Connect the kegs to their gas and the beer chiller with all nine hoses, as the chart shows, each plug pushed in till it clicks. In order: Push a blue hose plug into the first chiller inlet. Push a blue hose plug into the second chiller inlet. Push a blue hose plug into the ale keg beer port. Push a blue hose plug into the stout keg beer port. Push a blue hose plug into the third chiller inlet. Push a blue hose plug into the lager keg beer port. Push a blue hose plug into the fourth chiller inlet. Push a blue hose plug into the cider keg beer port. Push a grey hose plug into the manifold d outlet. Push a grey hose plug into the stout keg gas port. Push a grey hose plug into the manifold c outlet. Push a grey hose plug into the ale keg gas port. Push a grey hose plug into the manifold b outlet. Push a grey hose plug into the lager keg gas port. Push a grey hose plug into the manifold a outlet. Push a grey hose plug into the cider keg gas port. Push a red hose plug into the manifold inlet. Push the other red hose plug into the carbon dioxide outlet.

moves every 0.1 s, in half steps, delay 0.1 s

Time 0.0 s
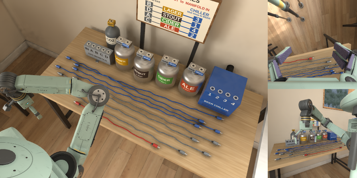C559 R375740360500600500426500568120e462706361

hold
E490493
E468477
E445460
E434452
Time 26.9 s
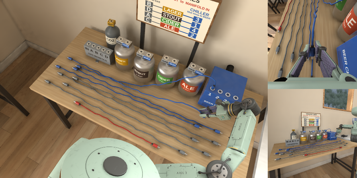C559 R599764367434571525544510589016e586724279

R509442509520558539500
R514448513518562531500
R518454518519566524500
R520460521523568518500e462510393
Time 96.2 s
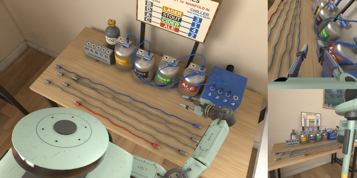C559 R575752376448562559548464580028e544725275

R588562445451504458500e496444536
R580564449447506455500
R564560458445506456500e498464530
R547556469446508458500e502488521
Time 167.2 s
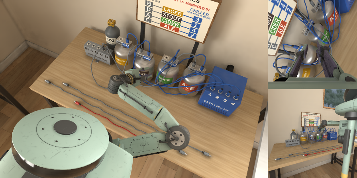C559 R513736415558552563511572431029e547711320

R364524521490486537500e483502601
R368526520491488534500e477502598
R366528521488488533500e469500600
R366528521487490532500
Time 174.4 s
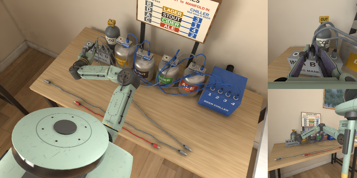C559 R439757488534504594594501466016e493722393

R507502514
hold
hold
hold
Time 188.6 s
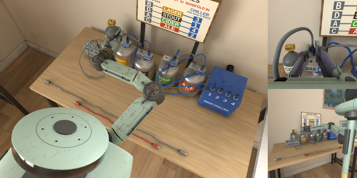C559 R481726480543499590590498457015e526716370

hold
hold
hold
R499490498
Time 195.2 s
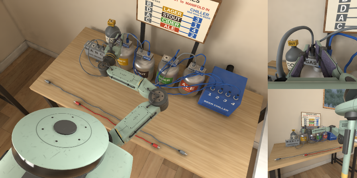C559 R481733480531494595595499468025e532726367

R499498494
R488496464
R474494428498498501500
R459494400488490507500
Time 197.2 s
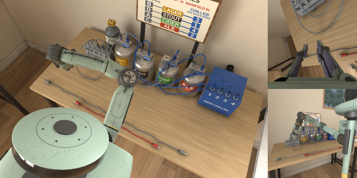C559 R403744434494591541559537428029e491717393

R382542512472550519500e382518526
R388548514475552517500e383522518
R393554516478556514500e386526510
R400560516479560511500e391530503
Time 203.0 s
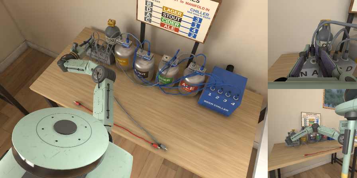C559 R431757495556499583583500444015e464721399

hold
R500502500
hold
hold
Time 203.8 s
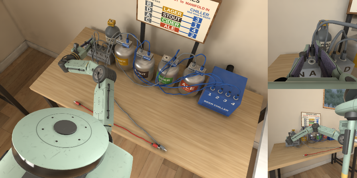C559 R432758495557499582582500443015e465721398

R497516504
R501512502
R502514499
R502520499498500501500
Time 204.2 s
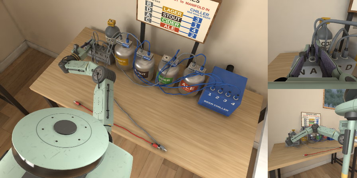C559 R431761496557498582582499443015e464723399

R500530500496500502500
R501538502495500503500
R501538502495500503500
R501538502493500504500
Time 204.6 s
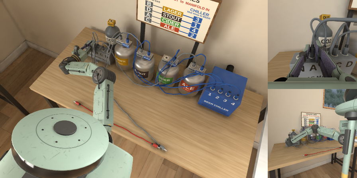C559 R431764495557499582582500443015e464725400

R499540503491500505500
R501536502
hold
R501534502493498504500
R501526502495498503500
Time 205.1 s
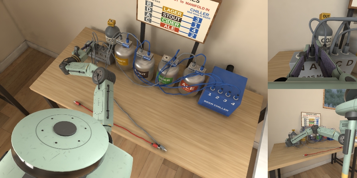C559 R431765495557499582582500443015e463726400

R501518502496500502500
R501510502498500501500
R501504502
R501504502500500500500
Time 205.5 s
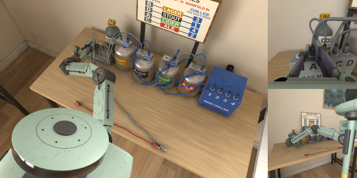C559 R431765495557498582582499443015e464726400

Re497496499
hold
hold
R501502502498500501512
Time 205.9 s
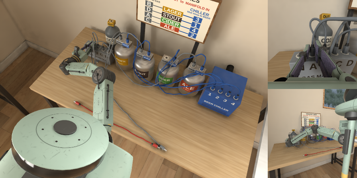C559 R431765495557498582582499443015e463725400

hold
hold
hold
hold
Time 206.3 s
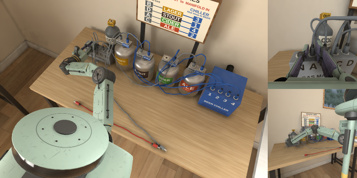C559 R431765496557499582582499443027e463725400

R500502500
hold
Re492490497
Re481476494
R499498498e478472493
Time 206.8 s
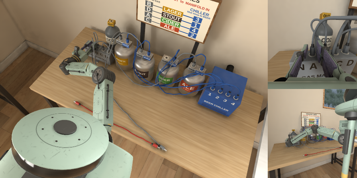C559 R431765496557499582582499443027e463725399

R485496476500496504500e491468491
R466492448500490509500e506462490
R454490429498476522500e535448484
R455488427498464535500e568440478
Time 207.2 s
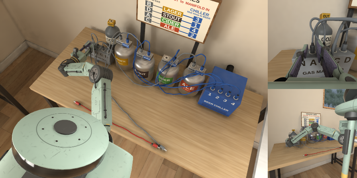C559 R428764491554500584584501446028e461718398

R465488428499454546500e591440470
R471486432501450549500
R482486435499448546500
R488486434498444544500
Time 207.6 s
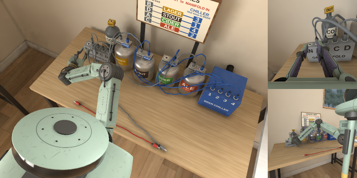C559 R420762474520513597592530477028e483704390

R496482428497440542500
R504480421495440539500e638482419
R515478413494438532500e646488399
R526476403492438524500e651506380
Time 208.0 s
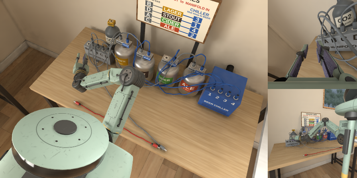C559 R419759461481516597584553508028e504700379

R540474395492438515500e651522357
R552474392491440509500
R562476391490446503500
R569478391490450498500
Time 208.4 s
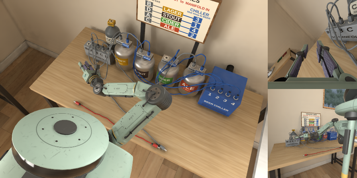C559 R428754437438518576566565538028e539706343

R573482394491456491500
R582484394492458489500
R585488395493462486500
R590490396493466483500
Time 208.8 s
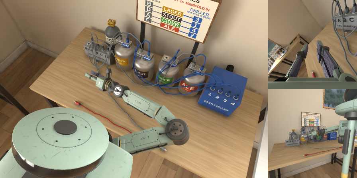C559 R441751418422526557558565549028e550719319

R591494398494472480500
R591494402494474480500e488526391
R594498403495476478500e479512400
R598500403494478476500e473504406
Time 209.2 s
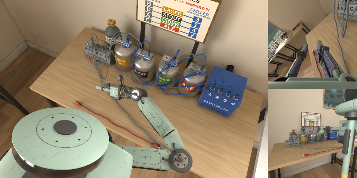C559 R460749397416539539555561558028e551729292

R598504403495480473500e468496413
R599506405495482473500e464492419
R603508408494484471500
R602512410493486470500
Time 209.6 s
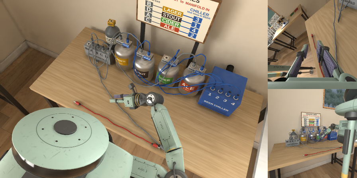C559 R482750375421556526558552563028e542729269

R603514412494488467500e461488439
R604516414494490467500e460484446
R608520414493490465500e460484449
R608524414492490463500e462484457
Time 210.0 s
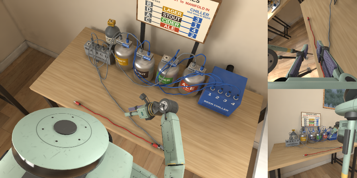C559 R500753360432571519562542566028e536728259

R606528417491492462500
R607530419490494460500
R608536421490494455500e465496464
R607542424489494454500e464496465
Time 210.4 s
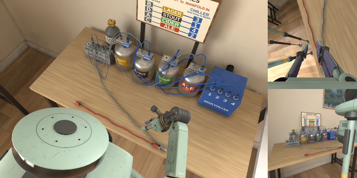C559 R522758343451586512568529567028e528727250

R594548435488494452500e465496468
R586554444487494450500e465490471
R563552460489492454500e466486475
R539548475491490462500e481510481
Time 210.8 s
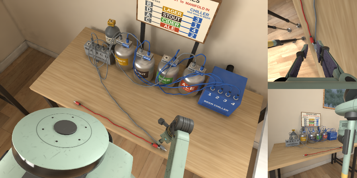C559 R543770328485599503572509569028e520725243

R520532487493492474500e494522489
Re500514496
R502502499500500496500
hold
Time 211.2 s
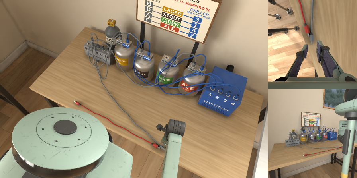C559 R546775326499600499570501572028e519728241

R500502500
R495522503500502500500
R488550507502504499500e504534498
R488562507e504550495
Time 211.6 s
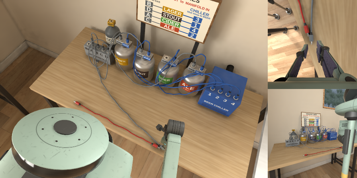C559 R546777326500600500570501571028e519729241

R493560504
R498546501499502498500
R500534500
R505520506500500500500
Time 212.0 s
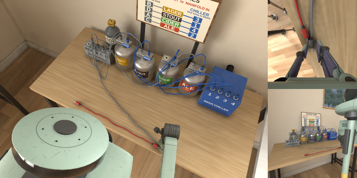C559 R544788327500600500571500570028e519737240

R514510513
R519502519
R517500520
R505500518
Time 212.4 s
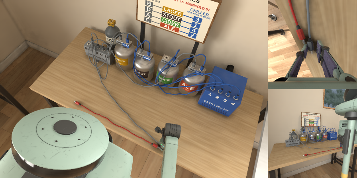C559 R547791330500600500571500570028e523738243

R489500517
R482502516
R483502516
R489502510
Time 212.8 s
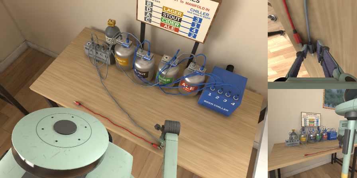C559 R545792333500600500571500570028e525737245

hold
hold
R500500500500500500473
hold
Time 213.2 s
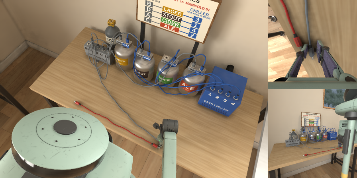C559 R544792334500600500571500570028e526737246

hold
hold
hold
hold
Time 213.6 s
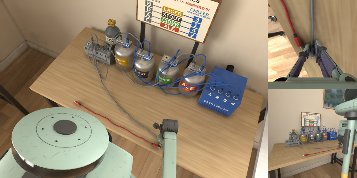C559 R544792334500600500571500570016e526737246

hold
hold
R498480501503484510500
R498458505505470522500
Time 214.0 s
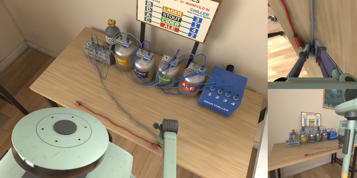C559 R544792334500600500571500570015e526737246

R496438514509462538500e521482523
R492430523512464548500e529468534
R487422536516476557500e531452542
R485420544516492561500e537472548
